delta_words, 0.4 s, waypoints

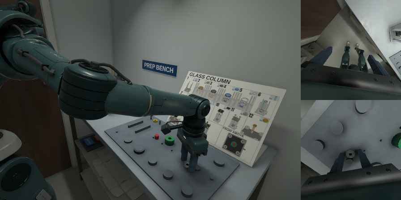R 138 382 412, 0 100 0, -26 0 96, 43. L -614 73 873, 0 100 0, 97 0 -25, 110. Base. Camera 412, 1 36 93, 100 -3 0

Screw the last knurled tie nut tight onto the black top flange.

R down 6 tipaway 0 close 40 L right 0
